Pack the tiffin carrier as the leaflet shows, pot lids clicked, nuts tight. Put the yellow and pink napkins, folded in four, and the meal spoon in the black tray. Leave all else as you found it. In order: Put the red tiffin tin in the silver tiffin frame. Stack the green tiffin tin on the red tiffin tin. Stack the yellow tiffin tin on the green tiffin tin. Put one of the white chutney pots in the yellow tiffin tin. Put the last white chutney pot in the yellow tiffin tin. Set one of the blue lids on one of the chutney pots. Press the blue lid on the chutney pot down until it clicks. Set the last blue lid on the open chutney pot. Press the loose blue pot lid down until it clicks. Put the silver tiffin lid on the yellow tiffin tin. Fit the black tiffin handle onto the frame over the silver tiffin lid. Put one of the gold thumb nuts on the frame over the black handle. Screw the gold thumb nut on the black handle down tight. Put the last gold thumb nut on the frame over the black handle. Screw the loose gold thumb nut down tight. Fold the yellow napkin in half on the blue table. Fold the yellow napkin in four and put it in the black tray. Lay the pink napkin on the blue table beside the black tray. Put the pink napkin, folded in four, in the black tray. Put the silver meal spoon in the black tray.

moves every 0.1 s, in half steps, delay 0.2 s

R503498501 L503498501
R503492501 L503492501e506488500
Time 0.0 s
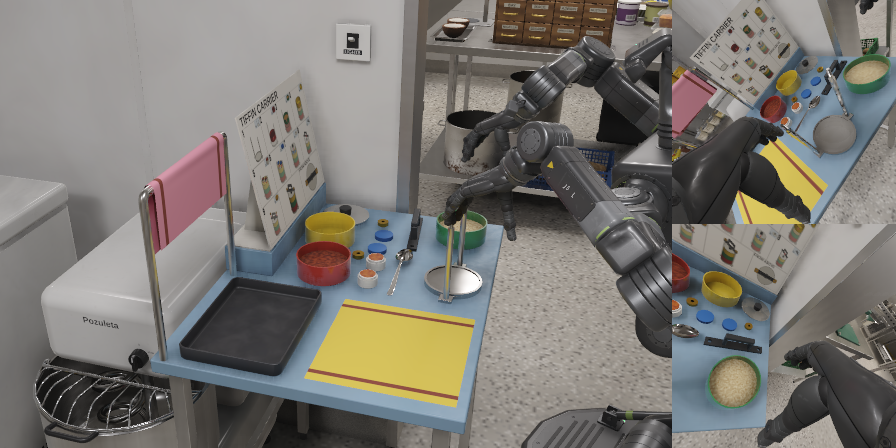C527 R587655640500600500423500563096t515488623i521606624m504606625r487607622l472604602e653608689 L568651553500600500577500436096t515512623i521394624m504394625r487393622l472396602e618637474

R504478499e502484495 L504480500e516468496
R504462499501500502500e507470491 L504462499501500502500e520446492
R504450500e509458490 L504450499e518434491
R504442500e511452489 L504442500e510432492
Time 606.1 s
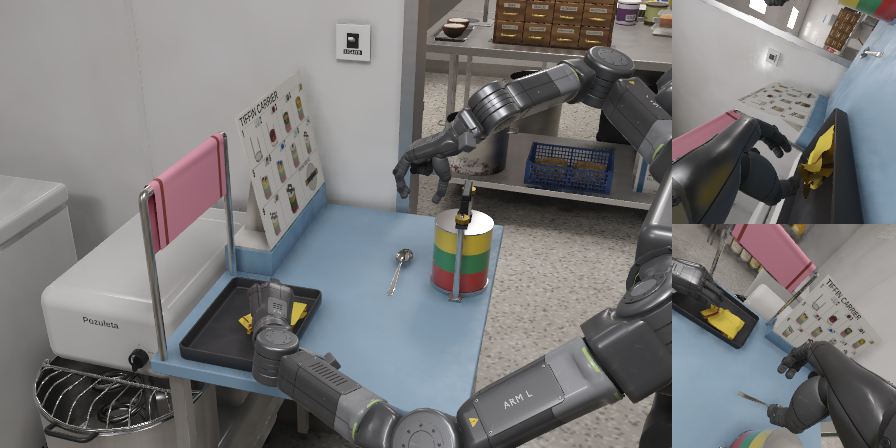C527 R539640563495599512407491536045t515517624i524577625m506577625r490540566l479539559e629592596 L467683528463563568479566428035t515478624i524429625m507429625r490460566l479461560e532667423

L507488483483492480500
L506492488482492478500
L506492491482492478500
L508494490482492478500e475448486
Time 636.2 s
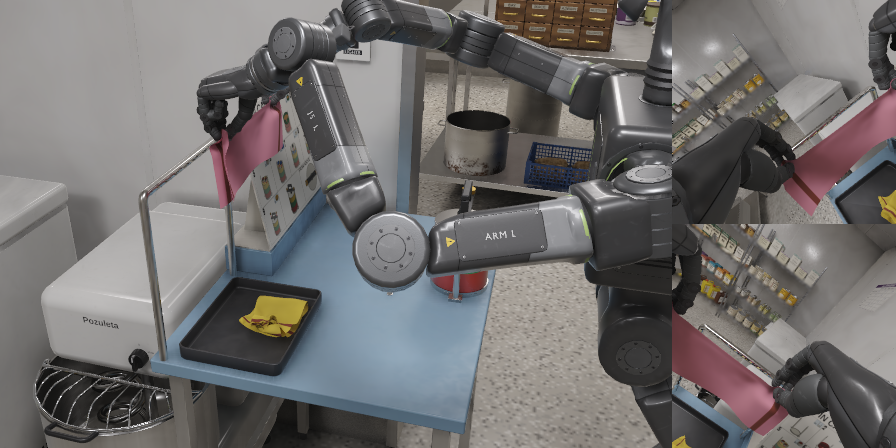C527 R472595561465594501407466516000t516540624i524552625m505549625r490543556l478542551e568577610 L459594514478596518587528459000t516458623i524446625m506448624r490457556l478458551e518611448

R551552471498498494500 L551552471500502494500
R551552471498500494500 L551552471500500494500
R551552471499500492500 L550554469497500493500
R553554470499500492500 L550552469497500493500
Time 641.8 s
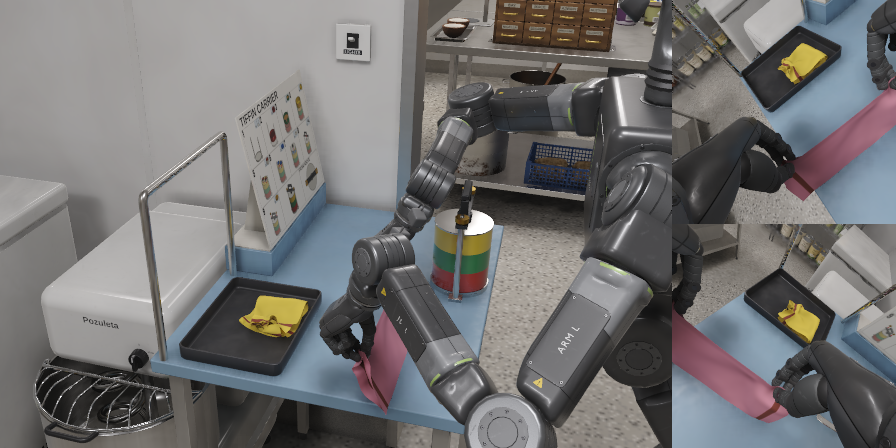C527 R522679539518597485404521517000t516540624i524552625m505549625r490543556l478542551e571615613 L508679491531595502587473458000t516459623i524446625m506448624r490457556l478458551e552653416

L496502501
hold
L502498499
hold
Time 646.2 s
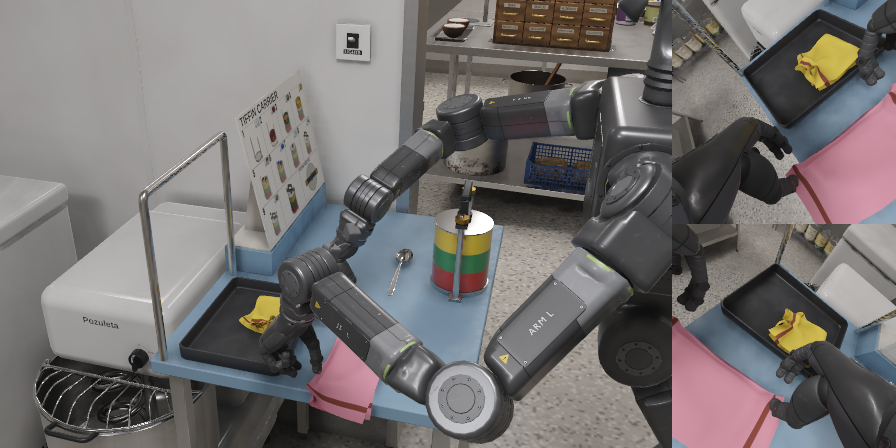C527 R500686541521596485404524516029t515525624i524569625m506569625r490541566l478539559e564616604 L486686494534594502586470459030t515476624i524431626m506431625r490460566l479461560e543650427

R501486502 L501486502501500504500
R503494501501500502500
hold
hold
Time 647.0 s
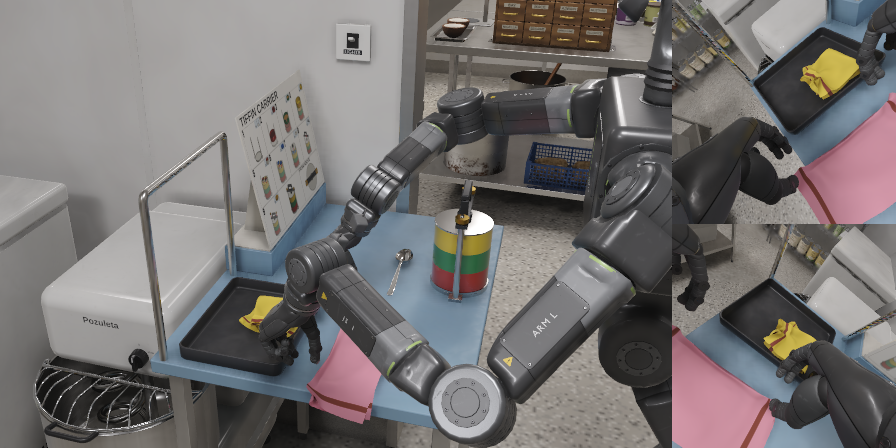C527 R499682542517598486403519517029t515524624i524569625m506569625r490541566l478539559e565614605 L485682493527596503587477456031t515476624i524431626m506430625r490460566l479461560e544650423

R513476523503502497500 L508494467507526519500t501503500i500498500m500497500
R513476523503500497500 L506494467508528520500
R514476525505500496500 L506496467508528520500t500504500i500497500m500497500
R514478525505502496500 L509500468508528520500t500502500
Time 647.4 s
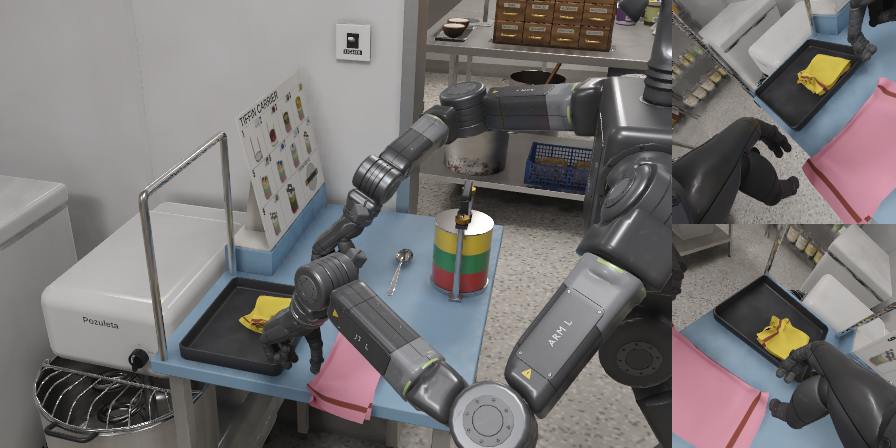C527 R501678546519597488404521518029t515524624i524569625m506569625r490541566l478539559e566611609 L486681487515599504580491440036t515479624i524428626m506427625r490460566l479461560e550649413

R513478523505502496500 L510504472510526520500t500503500i500497500m500497500
R513478523503500497500 L513508473510526520500
R514478525503500497500 L513508480514524520500t500503500i500497500m500498500
R516478524503500497500 L513508484517522521500
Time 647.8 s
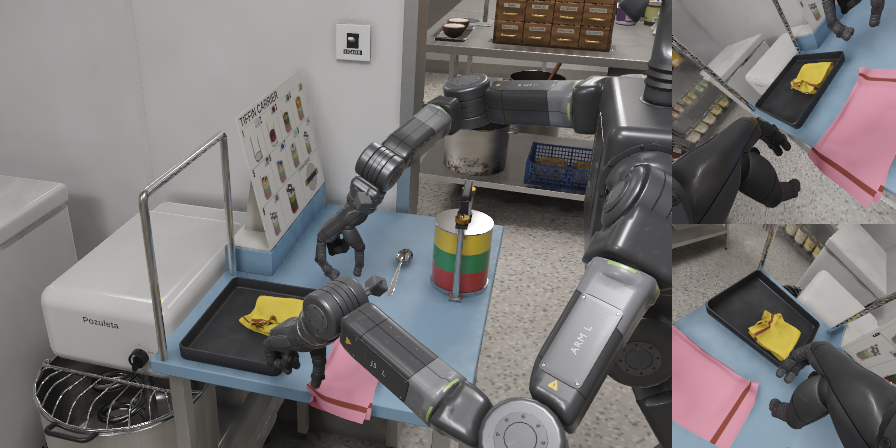C527 R504673551521597491405523519029t515524624i524569625m506569625r490541566l478539559e568607612 L487682481501600509566506425043t515482624i524424626m506424625r490460566l479461560e557647403

R514478525505502496500 L512508487520518522500t500502500m500498500
R515480526505502496500i500501500m500501500 L512508487521518522500t500502500i500498500
R517482526502500495500 L513510489521518522500m500498500
R515482526500502496500t500499500m500502500 L513512489521518522500t500502500i500498500m500498500
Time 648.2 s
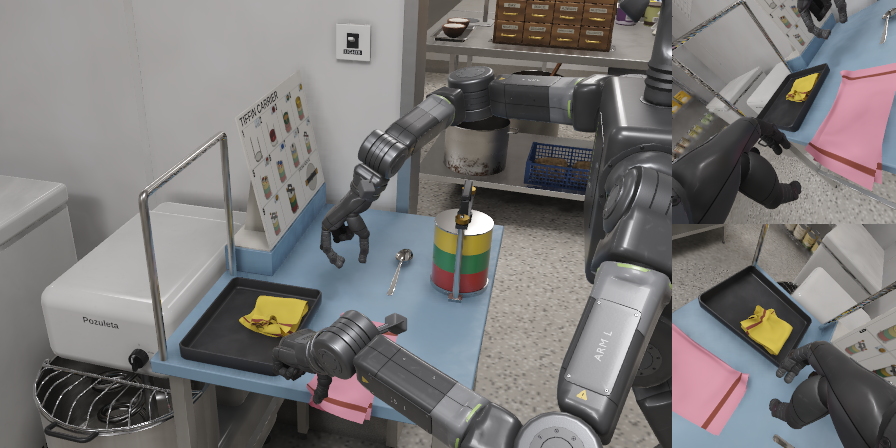C527 R507669556524597494405525521029t515524624i524569625m506569625r490541566l478539559e570604615 L488684478488597522552525418047t515484624i524422626m506422625r490460566l479461560e566646396

R515482526 L513514489521516522500
R517482526499502498500t500498500i500501500 L513514490520518522500t500502500i500498500
R517484526499502496500 L514514492520518522500m500499500
R517484528i500501500m500501500 L516516492520518522500t500502500m500498500
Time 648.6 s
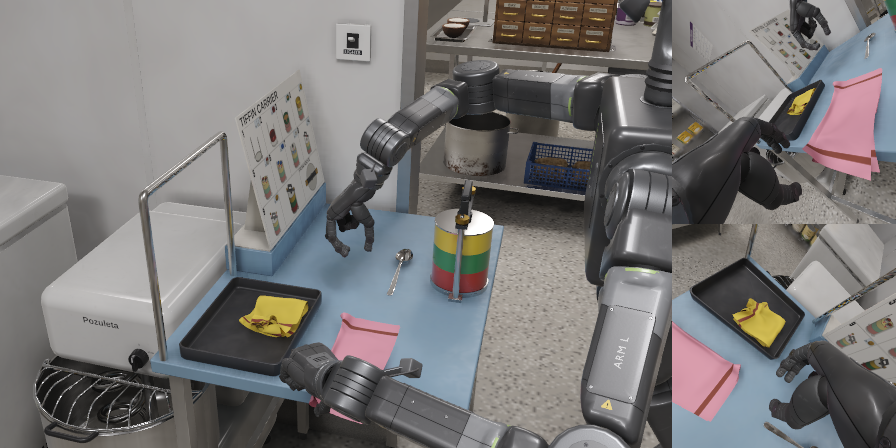C527 R510666562526596494406527522032t515524624i524570625m506571625r490541566l478539559e574602618 L490687475477589539536545418051t515486624i524420626m506420625r490460566l479461560e574650396

R517486528499502496500i500501500 L516518492522518523500
R517486528t500499500i500501500m500501500 L514516492522518523500t500502500i500498500m500498500
R517486528499504498500i500501500 L512516493520518522500
R516486530499504498500t500498500i500501500m500501500 L510516494520518522500t500502500
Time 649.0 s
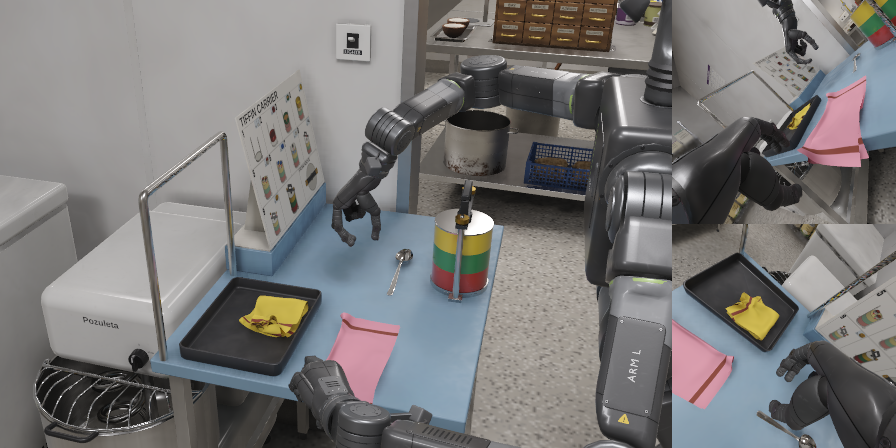C527 R513663567529596493407529523034t515523624i524571625m506572625r490541566l478539559e578601622 L493690474470577555517562423055t515488624i524419626m506418625r490460566l479461560e581659404

R515486528499502496500i500501500 L509516496520518522500m500499500
R517486528500502496500i500502500m500502500 L510516498520518522500t500502500i500498500m500498500
R517486528500502496500i500501500 L511518500521518520500
R517486528499502496500t500499500i500501500 L513522506522516517500m500499500
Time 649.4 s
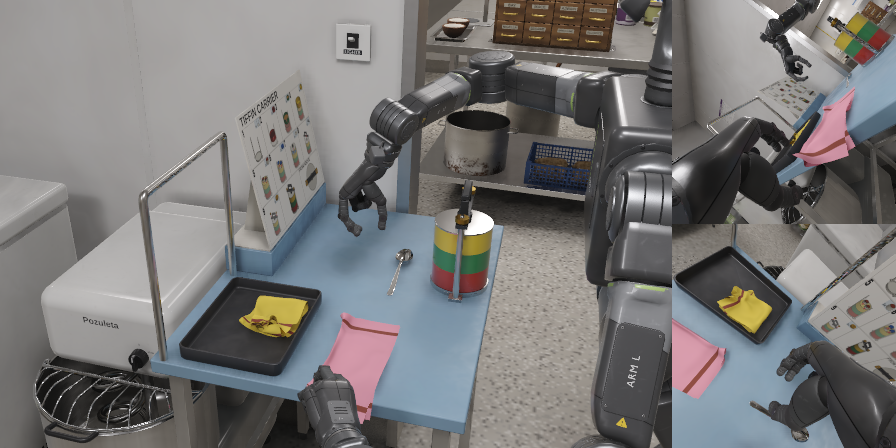C527 R516660573530595492408531525037t515521624i524573625m506573625r490541566l478539559e582599626 L495693473466563570497574432058t515490624i524417626m506417625r490460566l479461560e580664412

R516488524 L516532519523508508500
R513490521499502498500i500501500 L517540532522502500500
R511492517 L515536533516500496500
R509492512 L510526526511500496500
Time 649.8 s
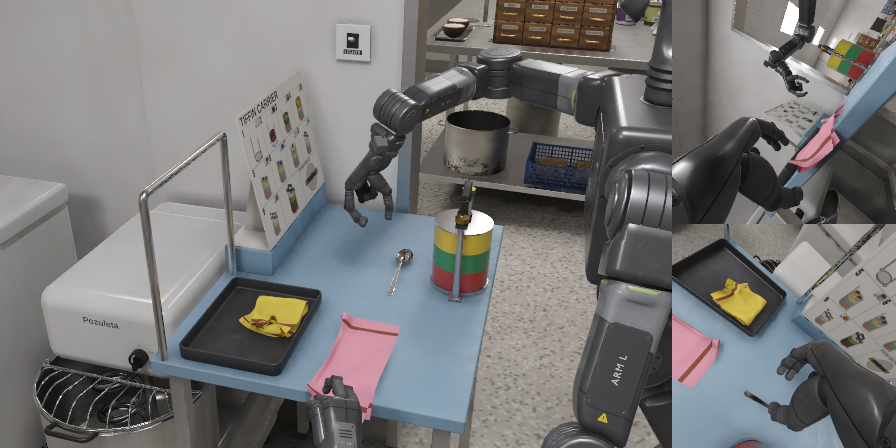C527 R519658578532594491409533526039t514520624i524574625m506574625r490541566l478539559e587598629 L497699476467547582484583446060t515491624i524415626m506416625r490460566l479461560e576668421

L506512515
R503498501
hold
hold
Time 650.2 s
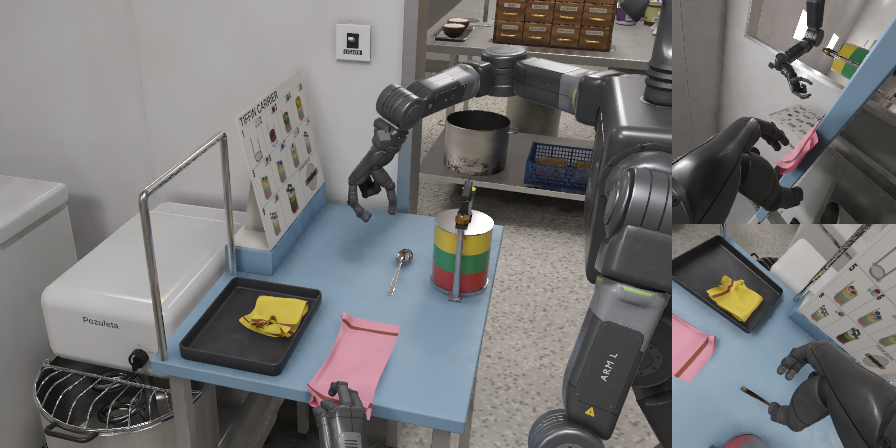C527 R520657580532594490410534526039t514520624i524574625m506574625r490541566l478539559e588598629 L499703481468542585486587452060t515491624i524415626m506416625r490460566l479461560e575669426

hold
hold
L501500497
hold
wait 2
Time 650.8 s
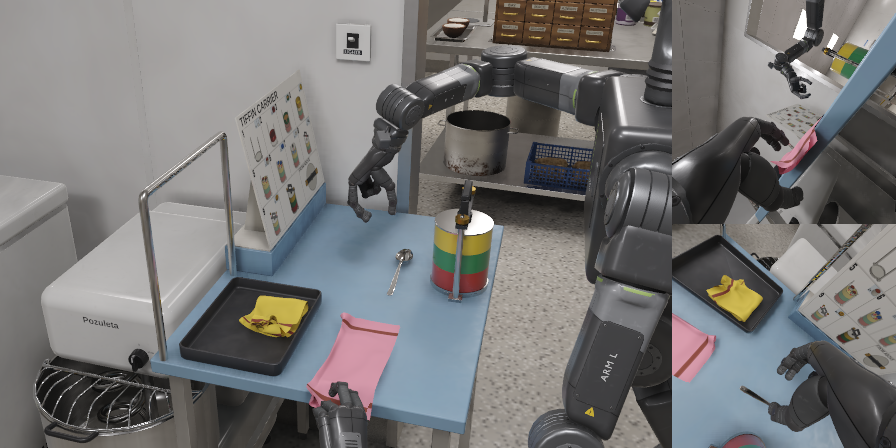C527 R520657580533594490410534526039t514520624i524574625m506574625r490541566l478539559e588598629 L499704481468542585486587452060t515491624i524415626m506416625r490460566l479461560e575669426

L504496509
L506496521t500499500i500501500m500501500
L511496532e510504504
L513496538
L515494539
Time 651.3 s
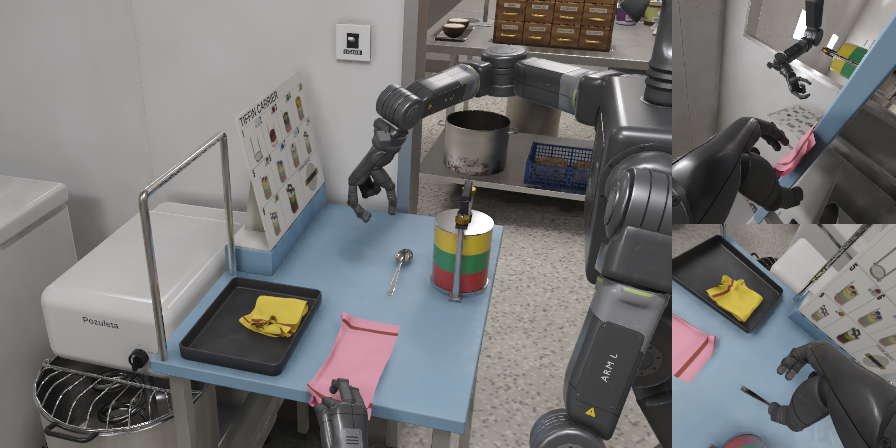C527 R520657580533594490410534526039t514520624i524574625m506574625r490541566l478539559e588598629 L500703485468542585486587452059t515490624i524416626m506416625r490460566l479461560e576670426

L514494535t500497500i500502500m500503500
L509492522i500500499m500501500
Lt501493500i500503500m500504500r500500498l500500498
L500496500t500496500i500504500m500504500r501500500l501500500
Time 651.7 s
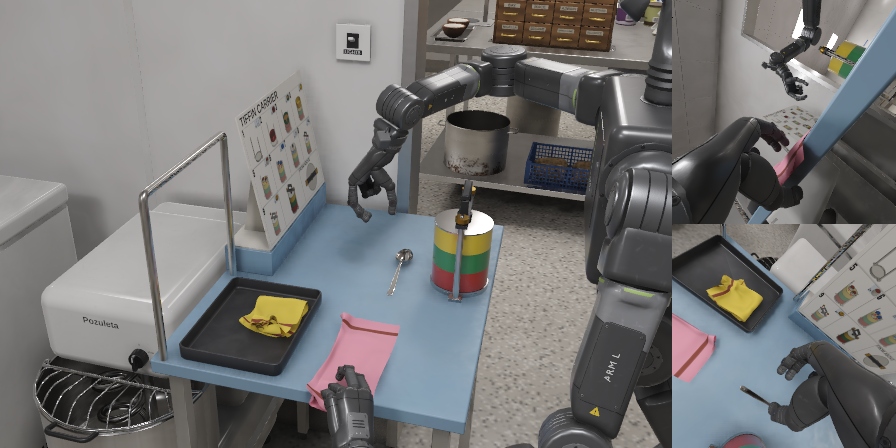C527 R520657580533594490410534526039t514520624i524574625m506574625r490541566l478539559e588598629 L502702491468542585486587452056t515488624i524417626m506418625r490460566l479461560e579671428

L499496498i500502500m500502500r501500500
L500494496t500493499i500505499m500504499r500500499l500500499
L500492496t500496500i500504500m500505500r499500500l500500501
Lt500496500i500505500r499500501
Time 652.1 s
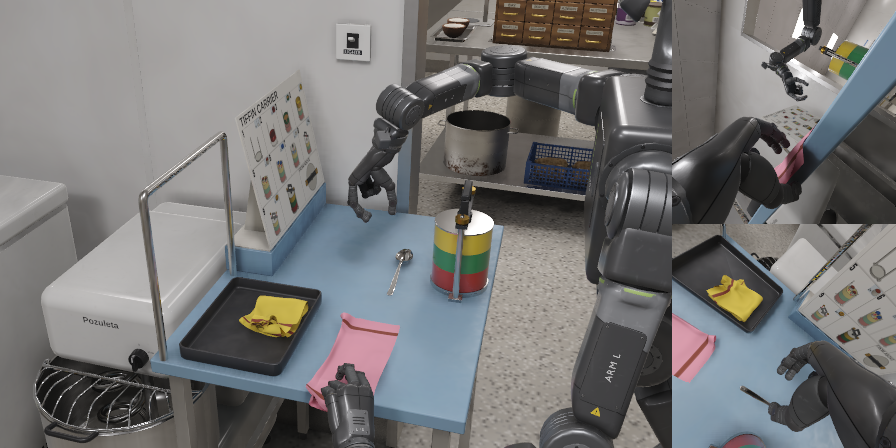C527 R520657580533594490410534526039t514520624i524574625m506574625r490541566l478539559e588598629 L502702491468542585486587452047t515483624i524421625m506421625r491460565l479461559e579671428

L501492497t500497500i500504500m500504500l500500501
L500492496t500497500i500505500m500505500
Lt500497500i500504500m500505500
L499494496t500497500i500504500m500505500
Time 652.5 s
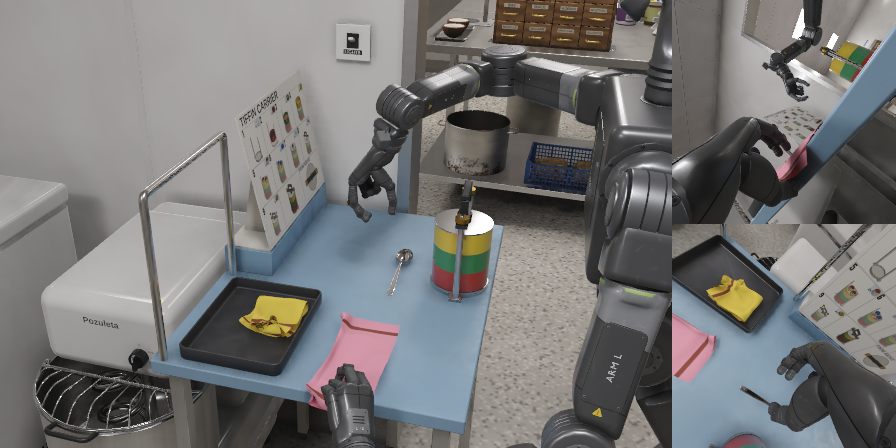C527 R520657580533594490410534526039t514520624i524574625m506574625r490541566l478539559e588598629 L502700491468542585486587452036t515478624i524427625m506427625r490460566l479461560e579671427

Lt500497500i500504500m500505500
L500494496t500496500i500504500m500505500
Li500504500m500505500
L500496496t500496500i500504500m500504500
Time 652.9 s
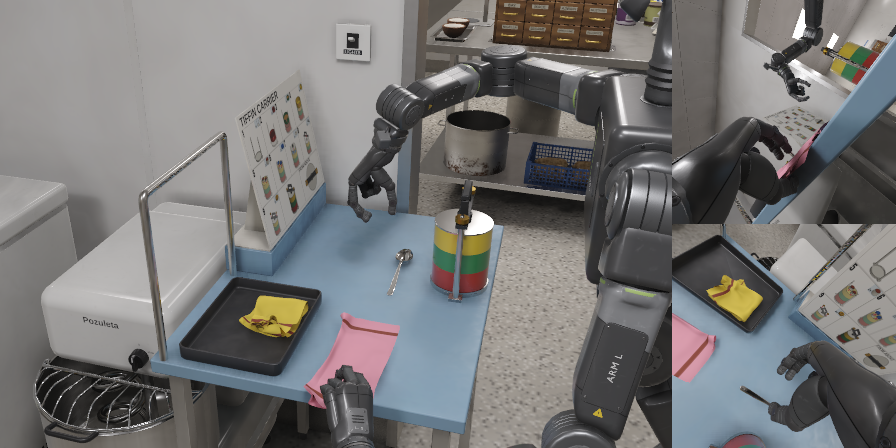C527 R520657580533594490410534526039t514520624i524574625m506574625r490541566l478539559e588598629 L502700490468542585486587452027t515475624i524432625m506434625r490460566l478461560e579671427

Lt500496500i500504500m500505500
Lt500496500i500504500
L501498497t500496500i500504500m500505500
L500498496t500496500i500504500
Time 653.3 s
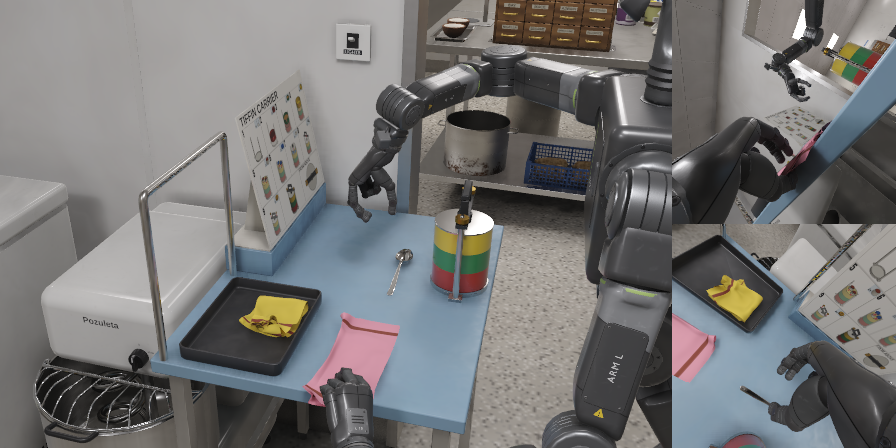C527 R520657580533594490410534526039t514520624i524574625m506574625r490541566l478539559e588598629 L502699489468542585486587452017t515470624i524437625m506440625r490460566l478461560e579671427

Lt500496500i500505500m500503500
Lt499496500i500504500
Li500501500
Lt500496499i499502499m500503499r500500499l500500499
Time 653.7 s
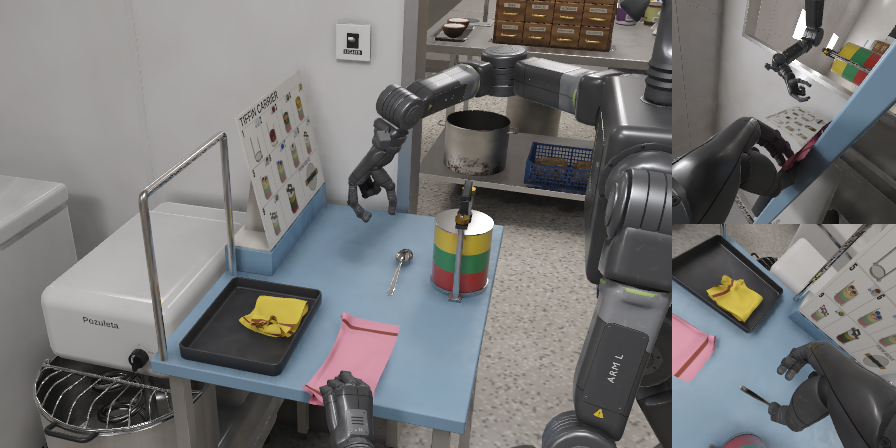C527 R520657580533594490410534526039t514520624i524574625m506574625r490541566l478539559e588598629 L501699489468542585486587452008t515466624i524442625m506443625r490460566l478461560e579671426

Lt500499500i500501500m501500500r501500500l501500500
Lt500497499i500502500m500501499r500500499
Lt501493498i500503499m500503499r500500498l500500498
Lt500500501i500500501m500499500r499500500l499500500
Lt500498500i500501500m500501500l500500499
